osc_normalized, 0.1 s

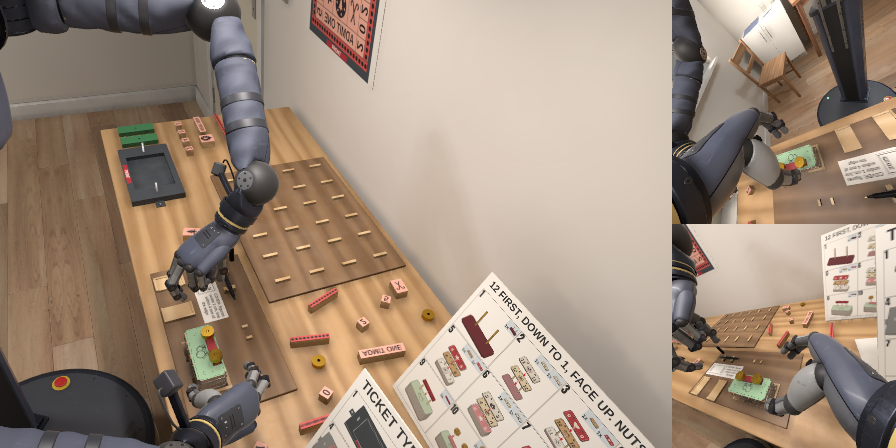R 533 -93 138, -48 67 -57, 82 58 0, 75, tips 15 1 124, 24 92 126, 6 92 125, -10 40 66, -21 39 59. L 438 66 173, 0 -1 -100, 69 73 -1, 60, tips 15 -9 125, 24 -84 125, 6 -84 125, -10 -40 66, -22 -39 60. Base. Camera 730 -554 882, -8 77 -64, 98 18 10

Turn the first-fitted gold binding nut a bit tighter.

done
